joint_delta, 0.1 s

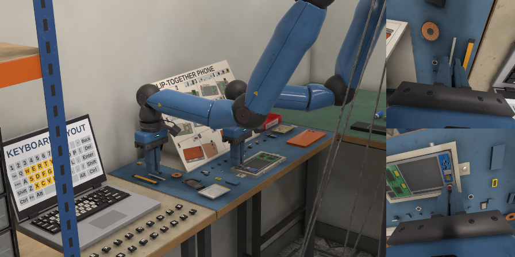R joints -46 12 87 0 -99 46, 381 96 30, 0 0 -100, 0 100 0, 8. L joints 10 20 77 0 -97 -13, 554 297 37, 0 0 -100, 5 100 0, 12. Torso joints 771. Base. Camera -528 1428 706, 60 -73 -33, -78 -62 -3

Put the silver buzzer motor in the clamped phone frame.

R501500496501504499498 B500500500
